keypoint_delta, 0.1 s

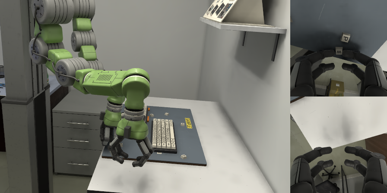R -16 479 800, -2 100 -5, 95 0 -33, 28, tips 18 -22 131, 18 22 131, -18 22 131, -18 -22 131. L -118 558 1068, -15 99 -4, 27 0 -96, 16, tips 18 15 131, 18 -17 130, -18 -17 130, -18 16 131. Base. Camera 575, 2 31 95, 100 -7 0

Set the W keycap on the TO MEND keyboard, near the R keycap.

R500500500504500498496500501t500500500i500500500m500500500r500500500 L500500500499500503502500495t500501500i500502500m500502500r500498500 B500500500
